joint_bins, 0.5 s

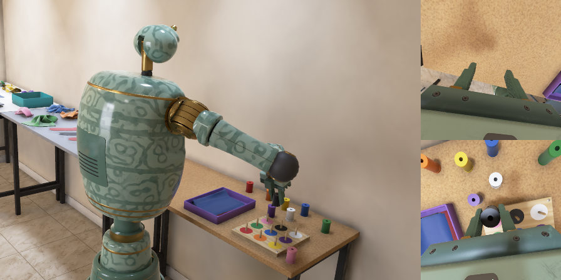R joints 57 63 -71 113 75 -81 76, 475 -310 85, 34 0 -94, 0 -100 0, 32. L joints 50 67 -49 120 114 -117 -90, 395 332 156, 1 -1 -100, 10 -100 1, 60. Torso joints 349. Base. Camera -836 -1204 754, 69 67 -28, 71 -70 8

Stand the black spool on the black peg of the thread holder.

111 159 129 131 122 163 99 64 128 128 128 128 128 128 128 139 128 128 128 128
